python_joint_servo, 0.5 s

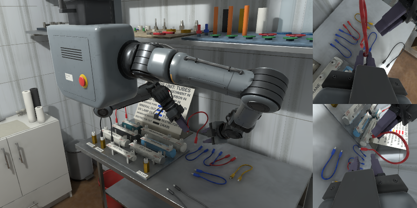R joints 60 82 -104 114 -11 21 -32, 382 -254 1064, 29 78 -56, 39 44 81, 36. L joints 22 4 -47 104 -67 -61 59, 377 -145 1075, 26 -54 -80, -90 -43 0, 12. Torso joints 623. Base. Camera -517 -778 1615, 69 64 -35, 67 -74 -3
right.servo_j([1.041, 1.429, -1.811, 1.985, -0.189, 0.362, -0.563])
right.gripper.move(0.036)
left.servo_j([0.376, 0.066, -0.817, 1.820, -1.177, -1.071, 1.038])
left.gripper.move(0.012)
torso.move(0.623)
base.move(0.000, 0.000, 0.000)

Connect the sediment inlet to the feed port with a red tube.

right.servo_j([1.101, 1.357, -1.742, 1.906, -0.464, 0.398, 0.238])
left.servo_j([0.376, 0.066, -0.819, 1.820, -1.173, -1.069, 1.034])
left.gripper.move(0.000)
